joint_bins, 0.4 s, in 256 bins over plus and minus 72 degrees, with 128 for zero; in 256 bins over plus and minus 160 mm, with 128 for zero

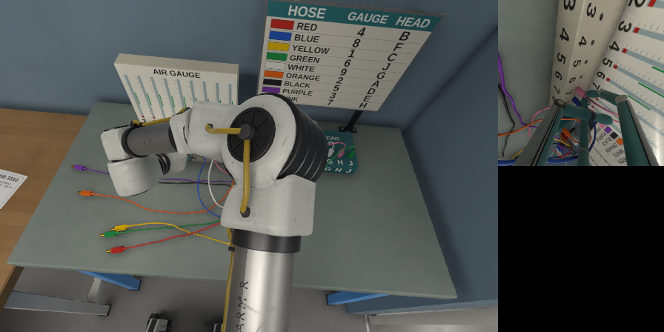R joints 124 7 -128 98 -121 76 -59, 703 -51 67, 77 -31 -56, 52 -21 83, 44, tips 0 53 154, 8 14 202, -8 14 201. Torso joints 262. Base. Camera 236 -191 692, 54 -1 -84, 7 -100 6

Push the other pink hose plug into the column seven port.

129 129 129 128 129 128 126 49 128 128 128 128 131 129 128 131 129 128 128 128 128
